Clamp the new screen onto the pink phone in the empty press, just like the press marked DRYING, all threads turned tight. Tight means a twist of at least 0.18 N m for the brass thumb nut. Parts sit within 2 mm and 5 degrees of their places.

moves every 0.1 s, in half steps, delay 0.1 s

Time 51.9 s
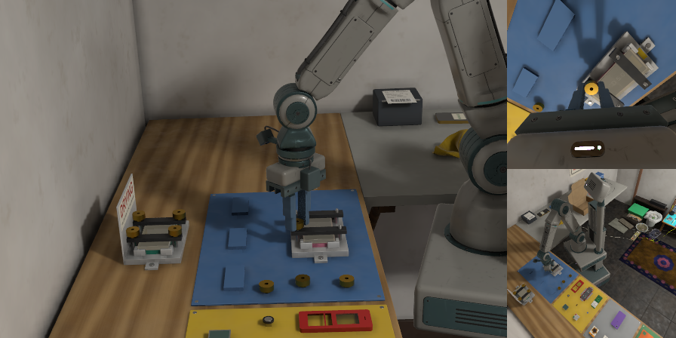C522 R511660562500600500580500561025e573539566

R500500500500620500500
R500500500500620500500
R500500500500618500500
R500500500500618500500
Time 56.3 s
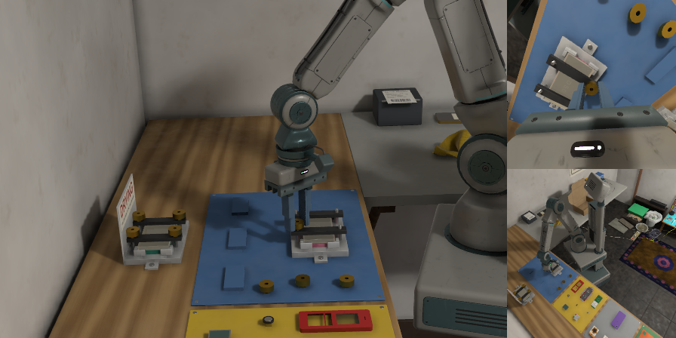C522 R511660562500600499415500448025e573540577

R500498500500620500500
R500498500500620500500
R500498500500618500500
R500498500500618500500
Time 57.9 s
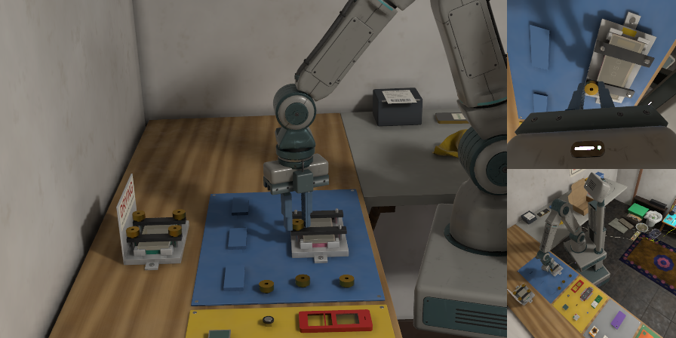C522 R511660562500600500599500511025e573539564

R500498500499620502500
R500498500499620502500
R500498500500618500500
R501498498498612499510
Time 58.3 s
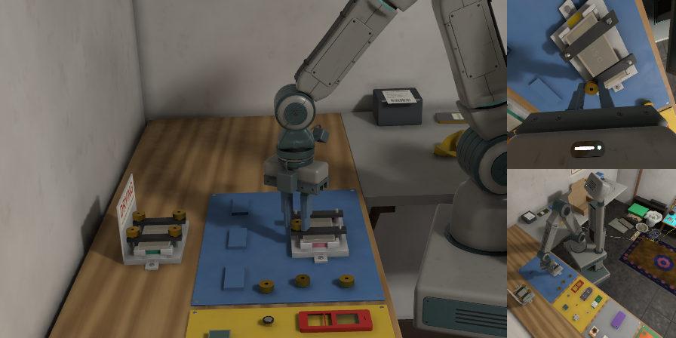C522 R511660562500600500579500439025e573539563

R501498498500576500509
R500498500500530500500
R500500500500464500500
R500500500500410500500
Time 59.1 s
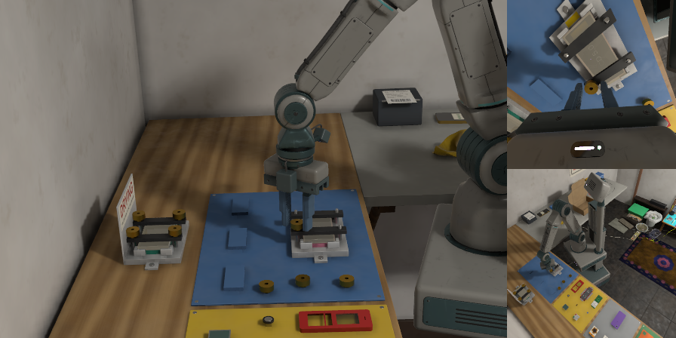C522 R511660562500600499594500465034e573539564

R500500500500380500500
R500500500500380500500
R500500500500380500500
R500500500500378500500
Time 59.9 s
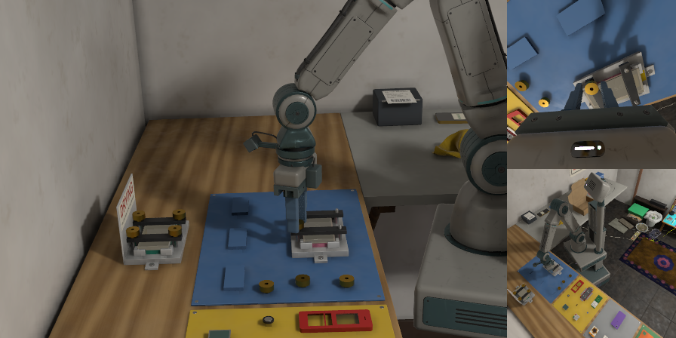C522 R511660562500600499517501599034e573539568

R502500501500380500500
R500500500500380500500
R500500500500380500500
R500500500500380500500
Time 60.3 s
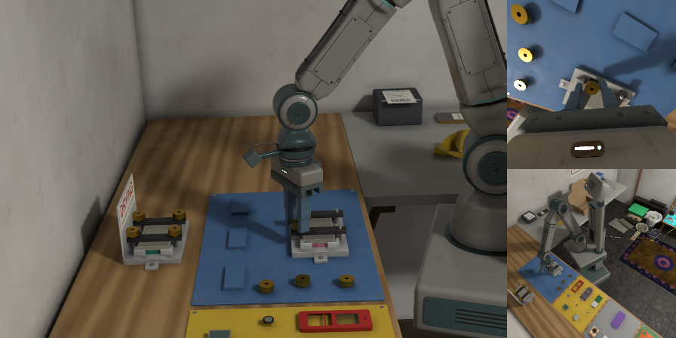C522 R511660562500600499444500583034e573539570

R499500502500380500500
R500500500502380501500
R500500500502380501500e498502522
R500500500500380500500
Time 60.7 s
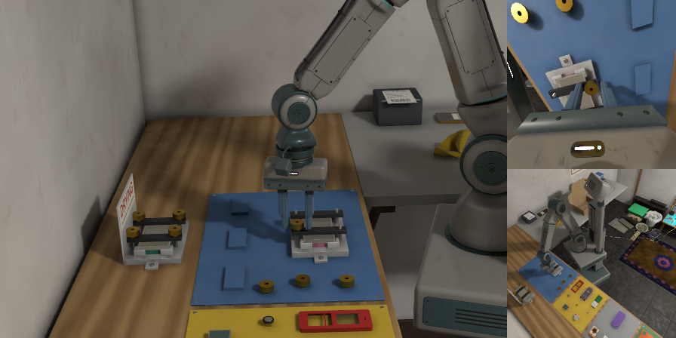C522 R511660562499600499400499499034e573540574

R500500503500380500500
R500500500500380500500
R501500498502380501500
R500500500500388500500
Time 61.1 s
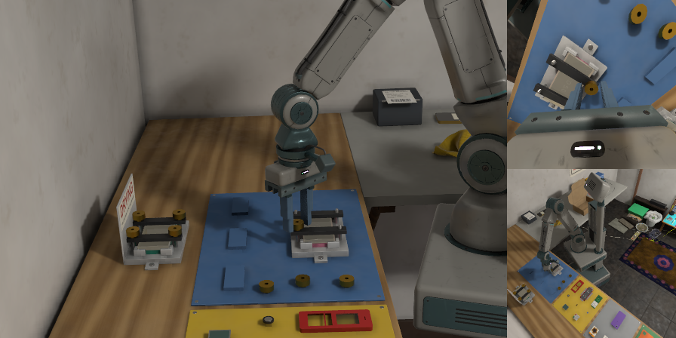C522 R511660562500600499437499422034e572540579

R500500500500428500500
hold
R500500500
hold
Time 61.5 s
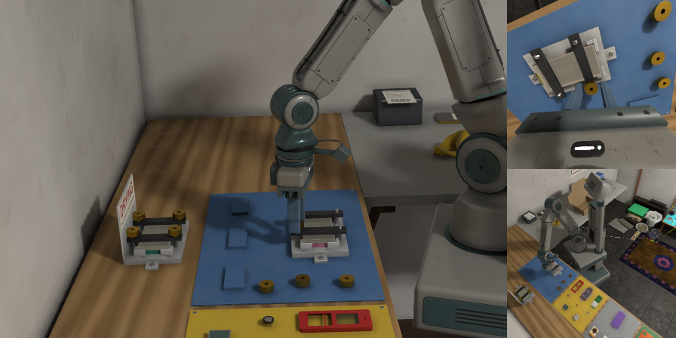C522 R511660562500600499475499403034e572541581

R500500500500508500482
R500500500500548500500
R500498500500592500500
R500498500500614500500
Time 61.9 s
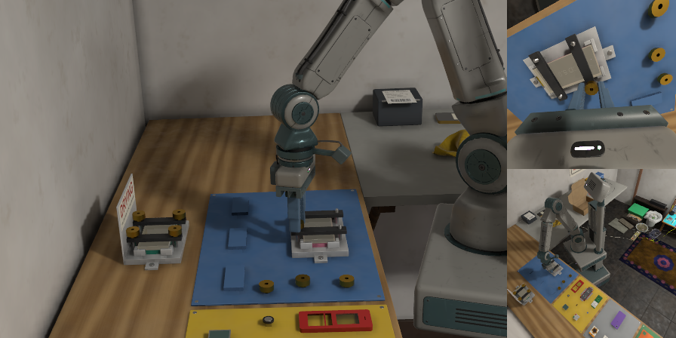C522 R511660562500600500454499411024e572540579

R500498500500620500500
R500498500500620500500
R500498500500620500500
R500498500499620502500
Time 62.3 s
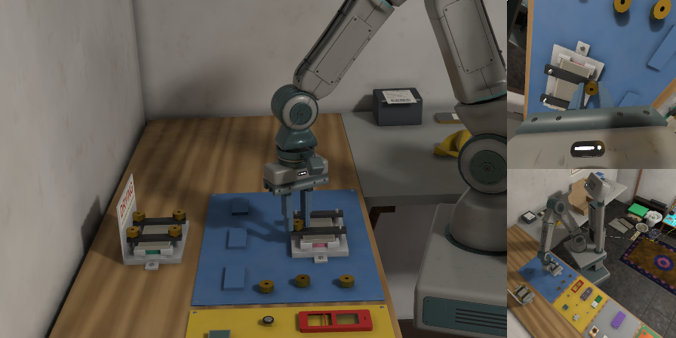C522 R511660562500600500402500478024e572540575

R500498500499618502500
R500498500500618500500
R500498500500620500500
R500498500500620500500
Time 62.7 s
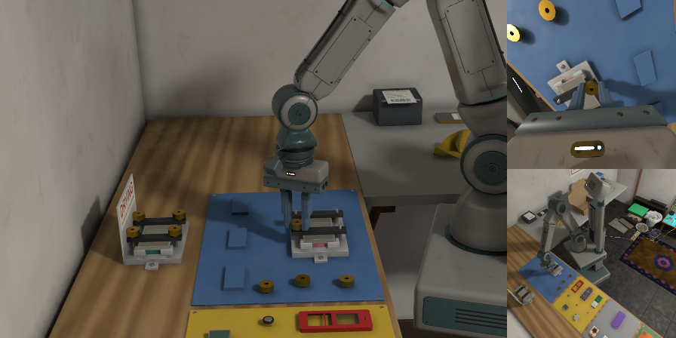C522 R511660562500600500420500560024e573539571

R500498500500618500500
R500498500499618502500
R500498500499620502500
R501498498500620500500
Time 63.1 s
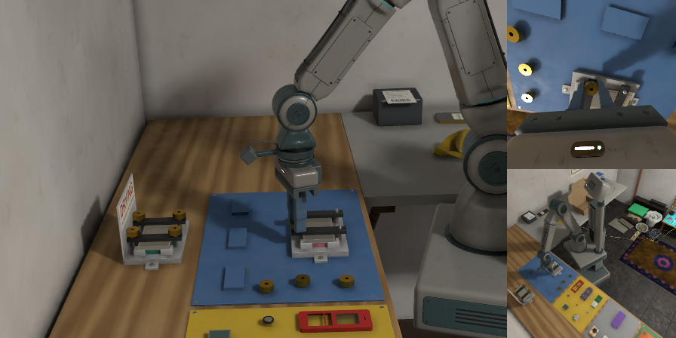C522 R511660562500600500483500599024e573539569

R501498498498620499500
R501498498497618500500
R501498498499618502500
R501498498500620500500
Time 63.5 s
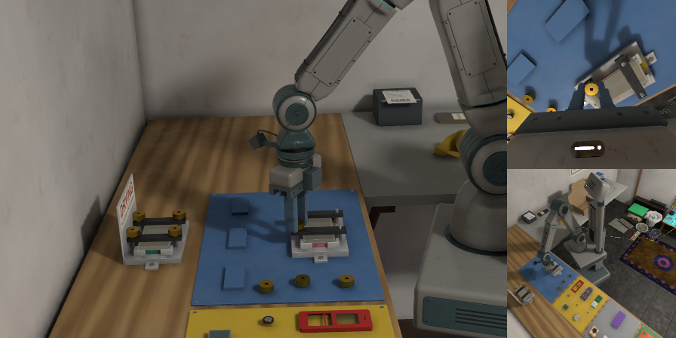C522 R511661562500600500572500569024e573539566

R501498498498620499500
R501498498497620500500
R501498498499620502500
R501498498500620500500
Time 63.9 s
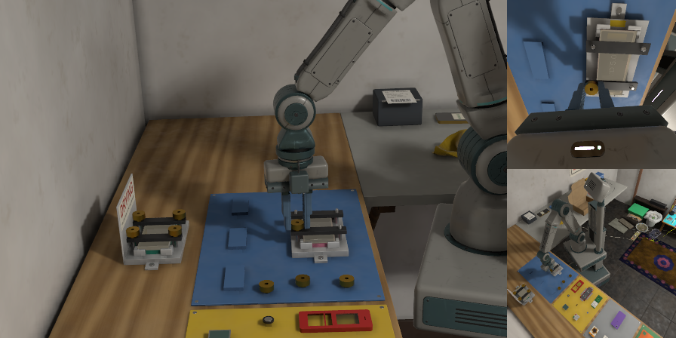C522 R511661562500600499599500489024e573539564

R501498498500618500500
R501498498500618500500
R501498498500612500510
R501498498500576500500
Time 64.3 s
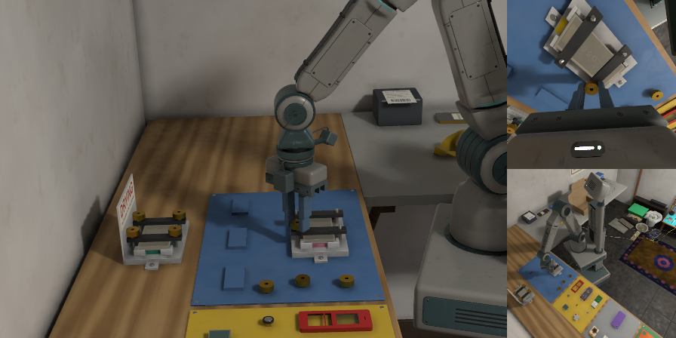C522 R511661562500600500556500417024e573539561

R501498498500538500500
hold
hold
hold
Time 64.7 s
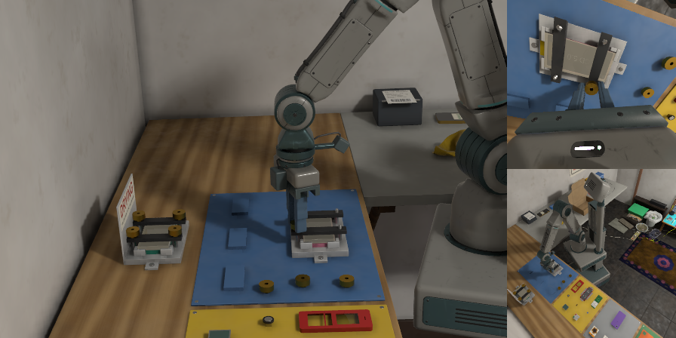C522 R511661562500600500532500405024e573539561

hold
hold
hold
R500490500500498500500
R500478500500492500500
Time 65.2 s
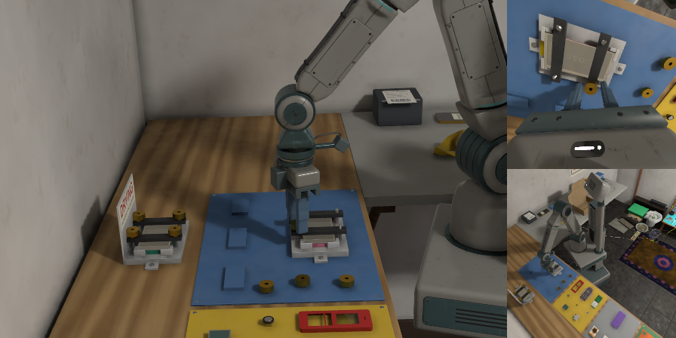C522 R511660562500600500533500405034e573539561

R501470496500470500500
R499468489500446500500
R500478477500420500500
R499492466500400500506
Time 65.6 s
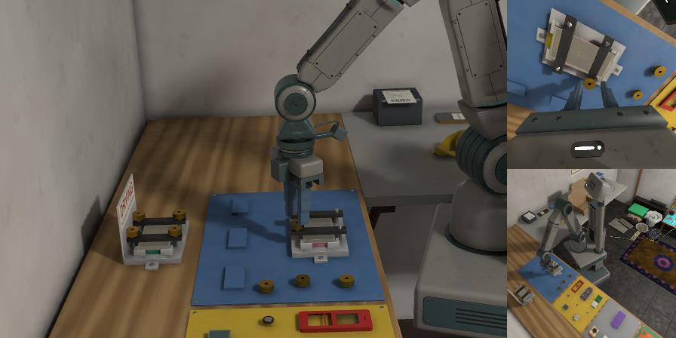C522 R511654560500600500558500418034e578538562

R500500454500392500500
R499500446500390500500
R499500443500388500500
R499500443500388500500
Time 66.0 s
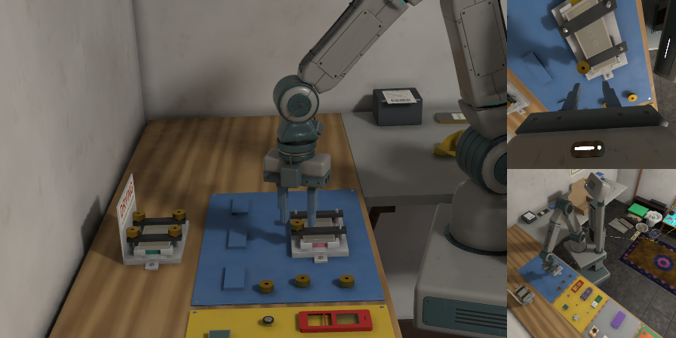C522 R511654550500600500599500483040e577538561

R500500442500390500500
R500500442500390500500
R500502444500390500500
R499506446500390500500
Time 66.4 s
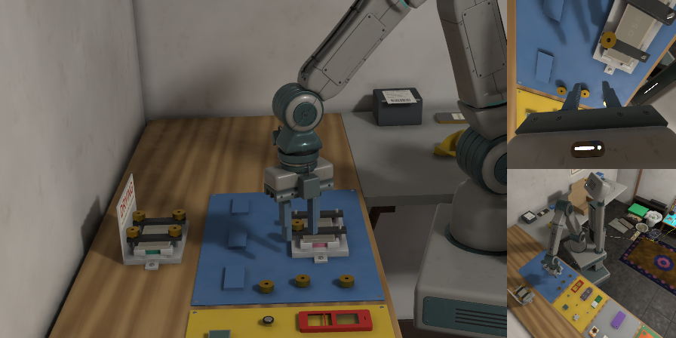C522 R511654538500600500580500560040e575539559

R499520453500396500500
R500532462500406500500
R500532474500432500500
R500522487500458500500
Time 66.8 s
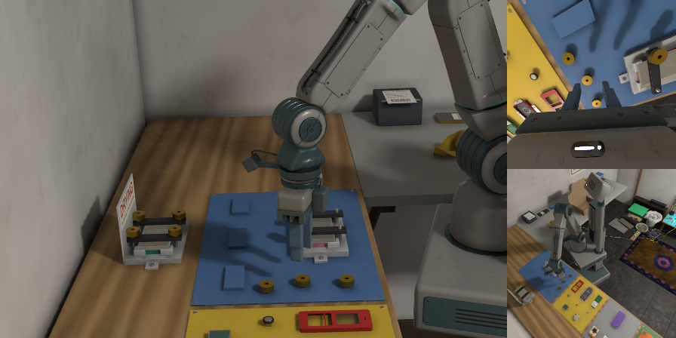C522 R511659528500600500520500598040e569541558

R501510496500480500500
hold
hold
R500500500
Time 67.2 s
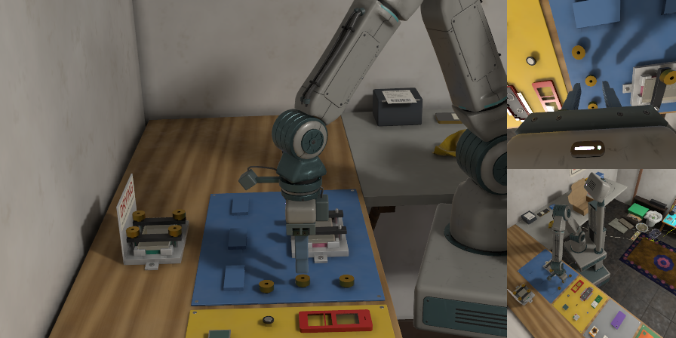C522 R511661527500600500507500600040e568541558

R500502500500498500500
R500514500500486500500
R501526498500472500500
R501534498500470500500
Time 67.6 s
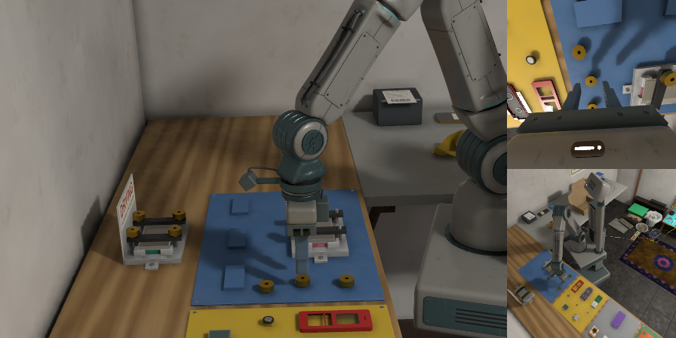C522 R511663527500600500500500600040e566542557

R500534500500476500500
R500528500500486500500
R500518500
R500508500
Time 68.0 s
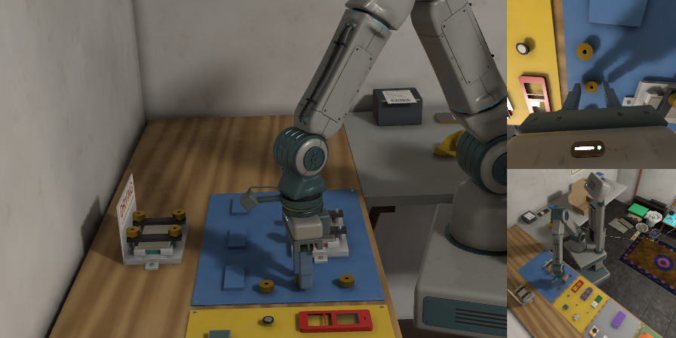C522 R511669527500600500486500599040e562544557

hold
hold
hold
R500500500500500500476
hold
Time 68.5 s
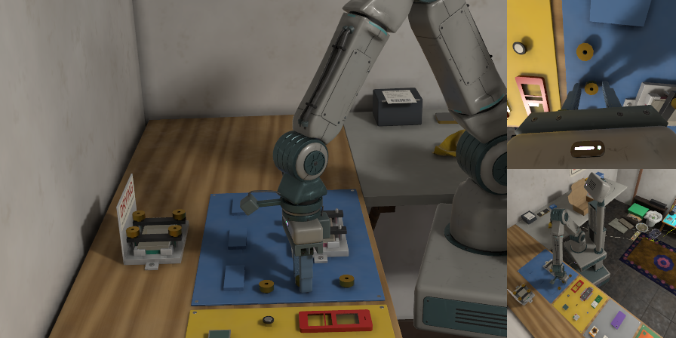C522 R511670527500600500485500599040e561544557

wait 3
R500500500500500500491
hold
hold
R500490500
R502476501500498500500
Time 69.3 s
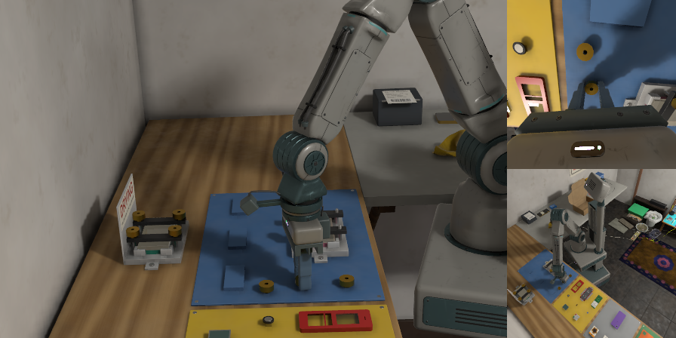C522 R511669527500600500485500599024e561544557

R504452508500488500500
R508434519500472500500
R516432538500444500500
R523444558500418500500
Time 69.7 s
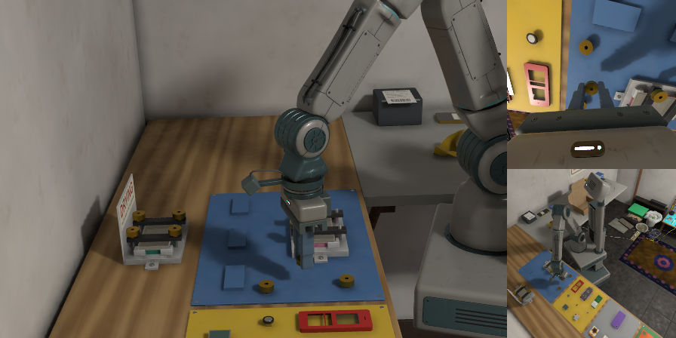C522 R512659530499600499471500596024e568541559

R529466576501402498500
R536486587501398498500
R538498591501398498500
R539500594500398500500
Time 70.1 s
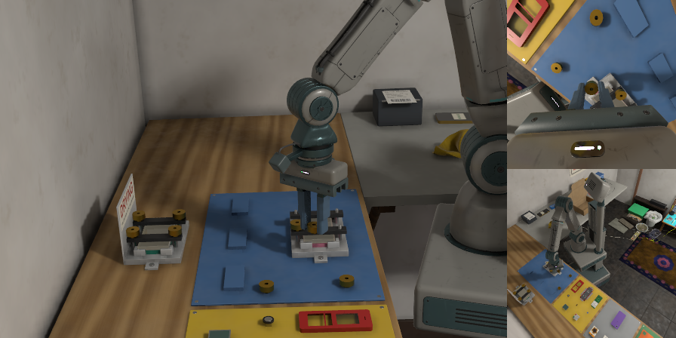C522 R518653546500600499416500554024e582537565

R537500592500398500500
R538500591502400501500
R536500587502398501500
R533500581503394500500
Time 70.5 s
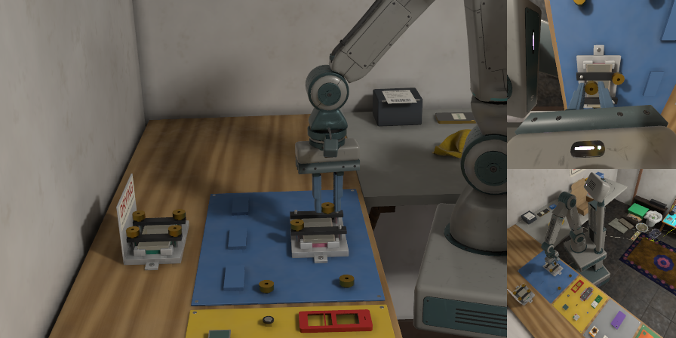C522 R527653568499600499403499475024e593535566

R525506568503394500500
R519518548500398500500
R512522527500416500500
R504522511500444500500
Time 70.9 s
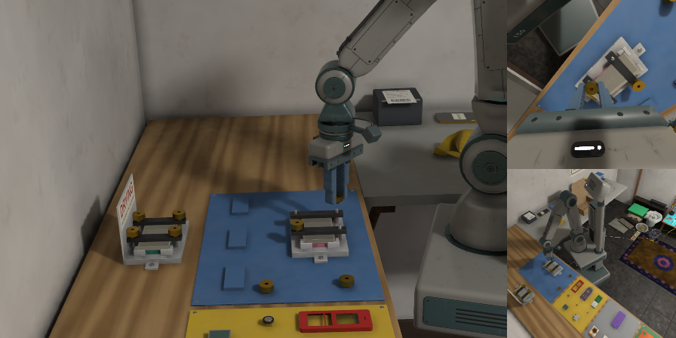C522 R531655578500600499438499422024e594535567

R502514501500470500500
R500506500
hold
R500500500
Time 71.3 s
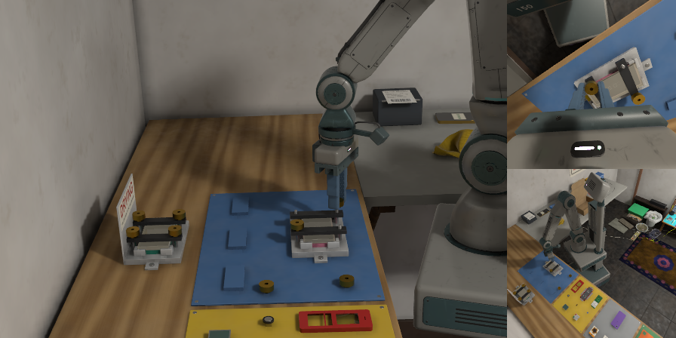C522 R531658579500600499454499411024e591535568

hold
hold
R499504502
R499506502503500500500
R499506502
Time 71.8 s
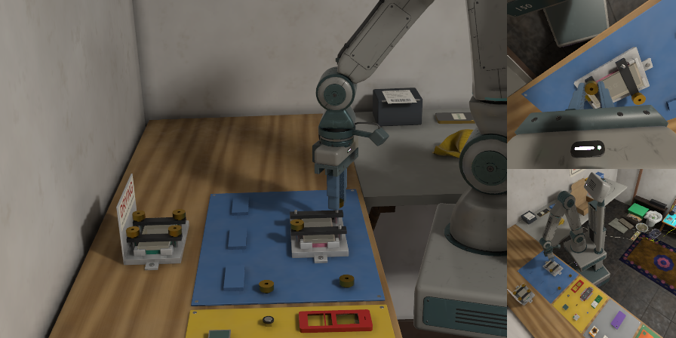C522 R531658579500600499454499411024e591535568

R498504499
R500506500
hold
R500502500
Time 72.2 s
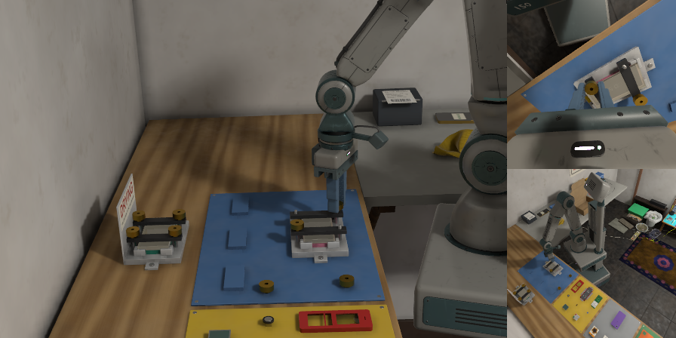C522 R531660579500600500454500411024e589536569

hold
hold
R500502500499548502500
R500502500499596502500
R500502500500618500500
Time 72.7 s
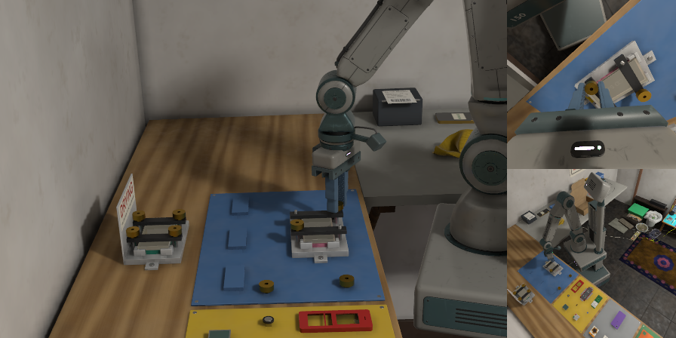C522 R531660579500600500435500424024e589536569

R500502500500620500500
R500502500500622500500
R500502500500622500500
R500502500500620500500
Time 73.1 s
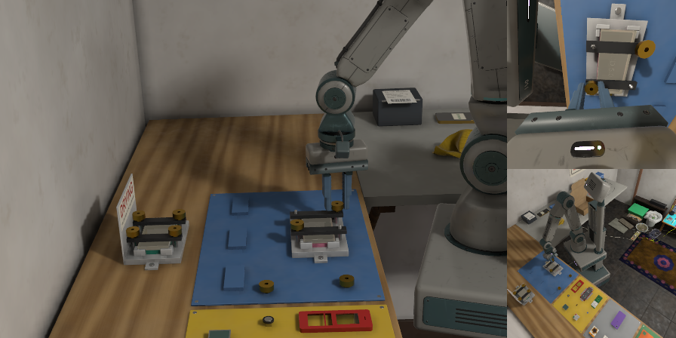C522 R531660579500600500400500500024e589536569

R500502500500620500500
R500502500500620500500
R500500500500620500500
R500502500500620500500
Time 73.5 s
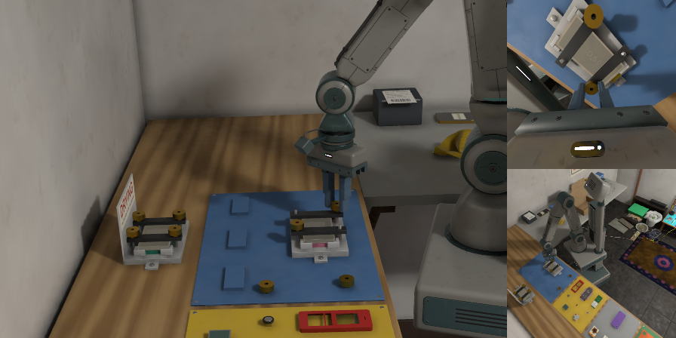C522 R531660579500600500435500576024e589536569

R500502500500620500500
R500502500500620500500
R500502500500620500500
R500502500500620500500
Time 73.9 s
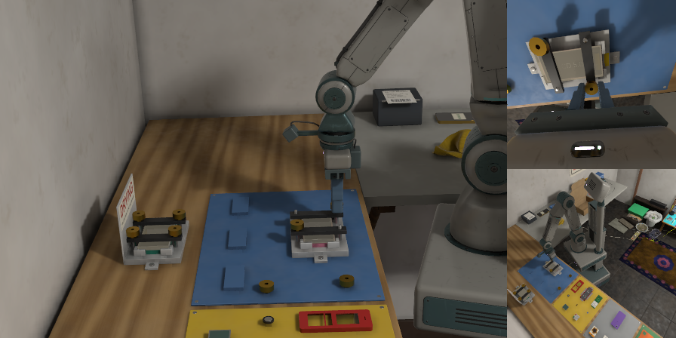C522 R531660579500600500528500596024e589536568

R500500500500620500500
R500500500500620500500
R500502500500620500500
R500500500500620500500
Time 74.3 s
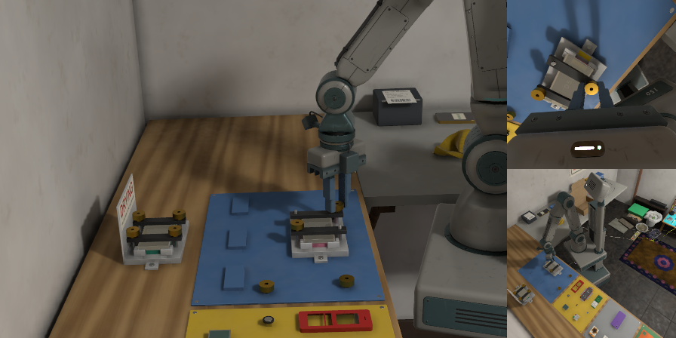C522 R531660579500600499586500550024e589536568

R500500500500618500500
R500500500500618500500
R500500500500620500500
R500500500500620500500
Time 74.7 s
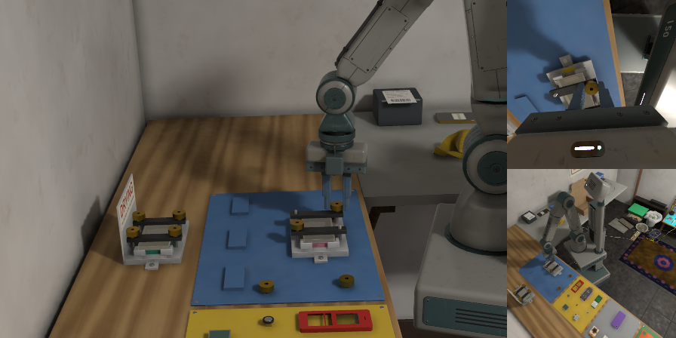C522 R531660579500600500594500467024e589536568

R500500500500620500500
R500500500500620500500
R500502500500612500510
R500502500500576500500
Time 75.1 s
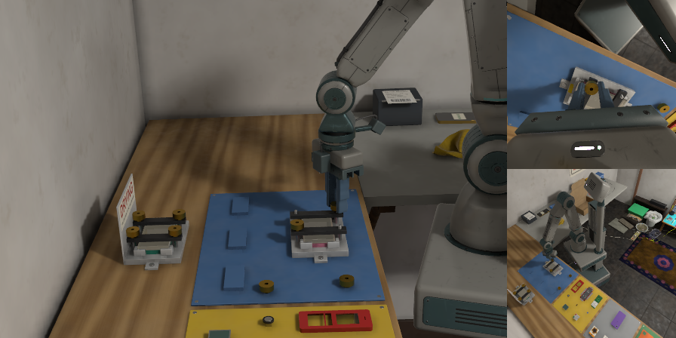C522 R531660579500600500527500404024e589536568

R500502500500530500500
R500500500500464500500
R500500500500410500500
R500500500500384500500
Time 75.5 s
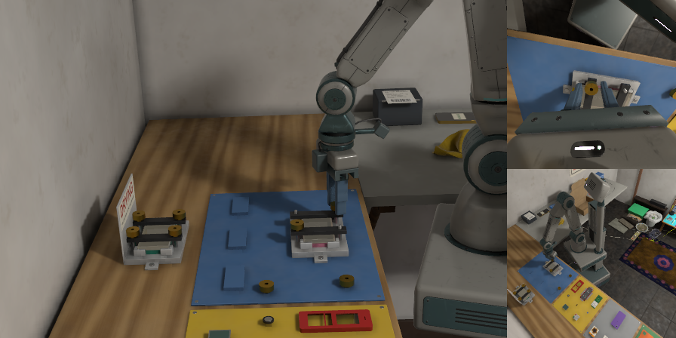C522 R531660579500600500543500409034e589536568

R500500500500380500500
R500498500500380500500
R500500500500380500500
R500500500500380500500
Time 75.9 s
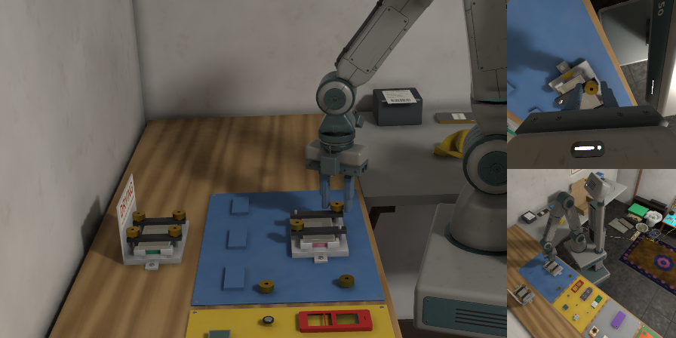C522 R531660579500600500593500464034e589536568

R500500500500380500500
R500500500500380500500
R500500500500380500500
R500500500500378500500
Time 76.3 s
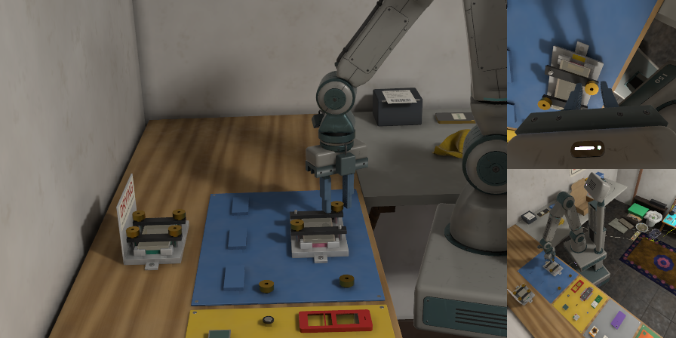C522 R531660579500600499582501558034e589536568

R500500500500378500500
R500500500500380500500
R500500500500380500500
R500500500502380501500
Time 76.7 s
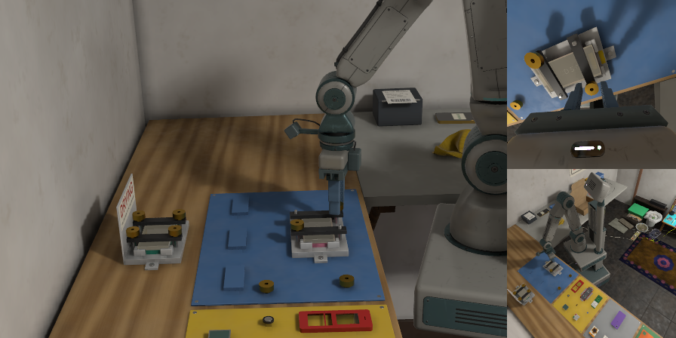C522 R531660579500600499507501600034e589536569

R500500500502380501500
R500500500501380498500
R500500500501380498500
R500500500500380500500
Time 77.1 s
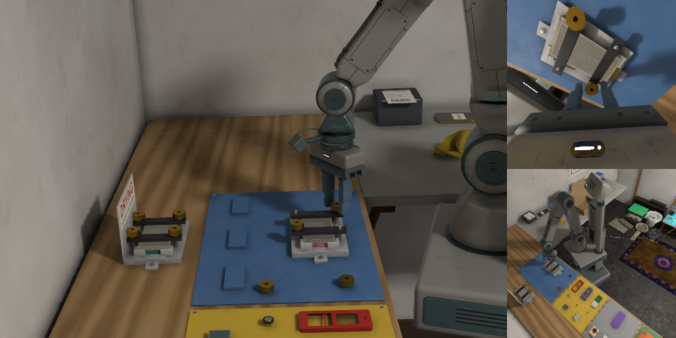C522 R531660579500600500436500577034e589536569

R502498501500380500500
R502500501500380500500
R499500502500378500500
R500500500500378500500
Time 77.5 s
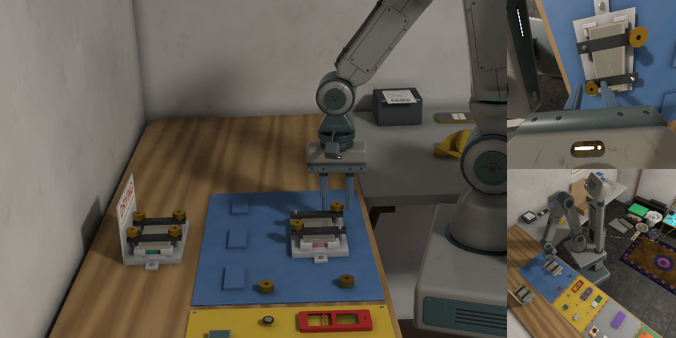C522 R531660579500600500400500500034e589536569

R500500500500380500500
R500500500500380500500
R500500500500388500500
R500500500500428500500
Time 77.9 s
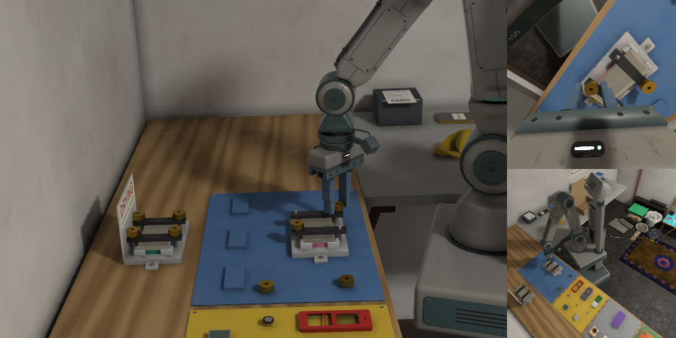C522 R531660579500600500443500418034e589536569

hold
R500500500500496500500
hold
R500500500500508500482
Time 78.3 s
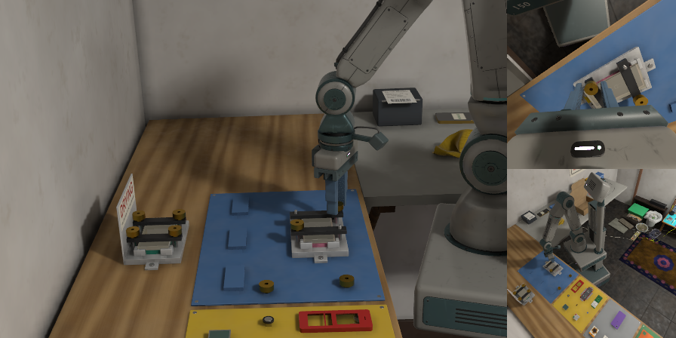C522 R531660579500600500454500411034e589536569

R500500500500548500500
R500500500500592500500
R500500500500616500500
R500500500500620500500
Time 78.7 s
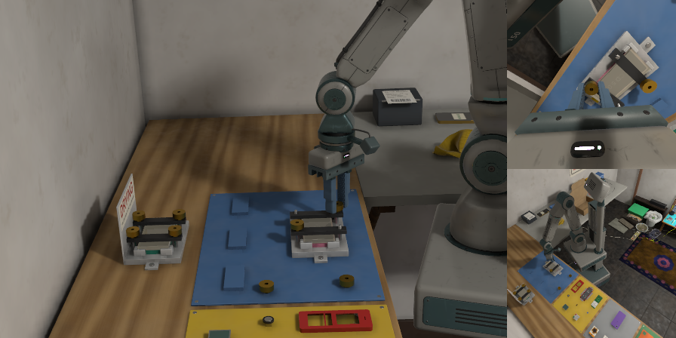C522 R531660579500600500414500449025e589536569

R500500500500620500500
R500500500500618500500
R500500500500618500500
R500500500500620500500
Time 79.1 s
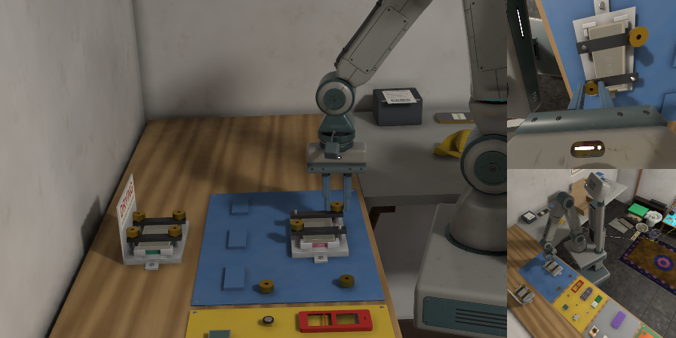C522 R531660579500600500402500522025e589536569

R500500500500620500500
R500500500500620500500
R500500500500620500500
R500500500500620500500
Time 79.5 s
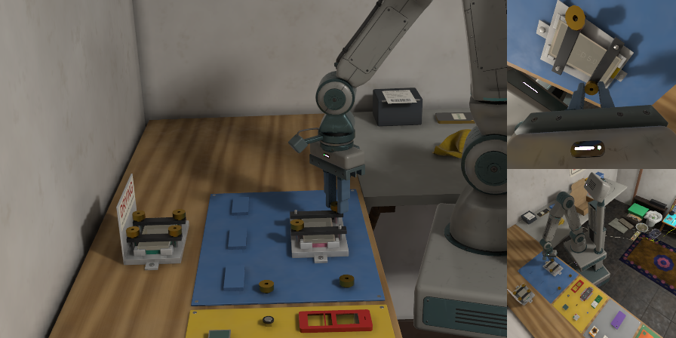C522 R531660579500600500464500593025e589536569

R500500500500620500500
R500500500500618500500
R500500500500618500500
R500500500500620500500
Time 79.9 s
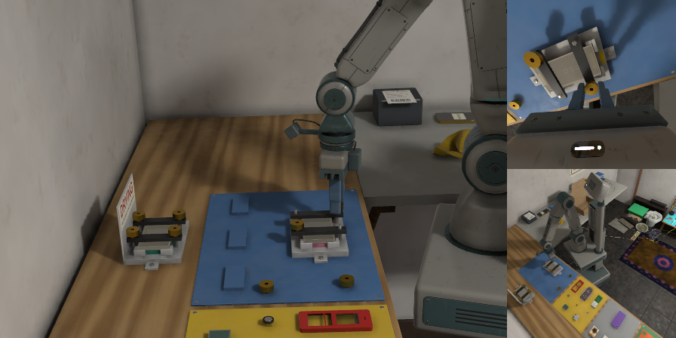C522 R531660579500600499548501588025e589536568

R500500500500620500500
R500500500500620500500
R500500500500620500500
R500500500500620500500
